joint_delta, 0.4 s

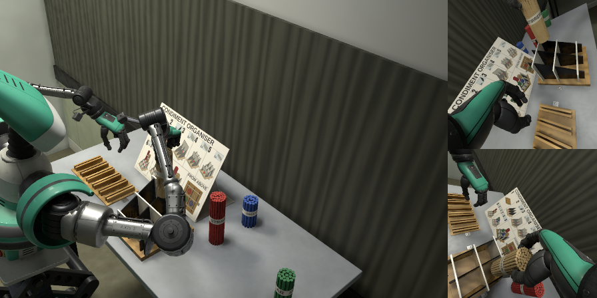R joints 89 56 -49 124 85 -89 30, 428 -122 330, 0 1 -100, 82 58 1, 46, tips 15 13 124, 24 73 125, 6 76 125, -10 43 56, -22 42 51. L joints 133 77 -120 130 98 -52 2, 415 173 203, -1 -1 -100, -65 76 0, 26, tips 15 -27 124, 24 -67 125, 6 -67 125, -10 -40 66, -22 -39 60. Torso joints 242. Base. Camera -255 -1146 1194, 56 61 -56, 75 -66 4

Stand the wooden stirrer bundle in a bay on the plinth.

R479509490527472518509485t501518497i499490498m500491497r500499500l501500500 L500500500500500500501501t500500500m500500500r500500500l501500499 B500500500
